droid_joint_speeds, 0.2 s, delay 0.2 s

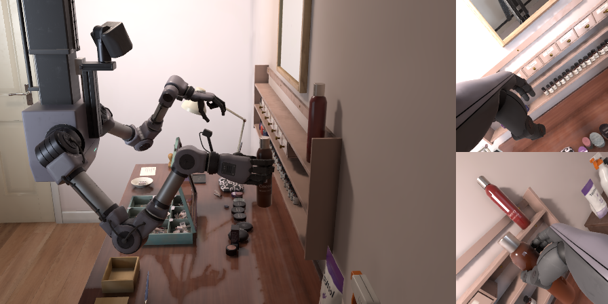R joints 37 17 112 9 -67 93, 665 -337 434, 82 55 -17, 56 -83 0, 39, tips 15 20 124, 23 74 125, 5 75 125, -13 74 122, -33 69 109. L joints 34 47 129 43 -89 25, 539 381 392, 42 -2 -91, -90 6 -42, 60, tips 15 -9 124, 24 -84 125, 5 -84 125, -11 -40 66, -27 -38 59. Torso joints 458. Base. Camera 498 -1562 882, 5 95 -32, 100 -5 0

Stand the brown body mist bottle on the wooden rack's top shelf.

[0.74, -0.48, -0.47, -0.86, -0.31, -0.06, 0.75, 0.000, 0.000, 0.000, 0.000, 0.000, 0.000, 0.000, 0.000, 0.000, 0.000, 0.000, 0.000, 0.000, 0.000, 0.000, 0.00, 0.00, -0.01, 0.00, 0.00, 0.00, 0.38, 0.000, 0.000, 0.000, 0.000, 0.000, 0.000, 0.000, 0.000, 0.000, 0.000, 0.000, 0.000, 0.000, 0.000, 0.000, 0.000, 0.000, 0.000, 0.00]
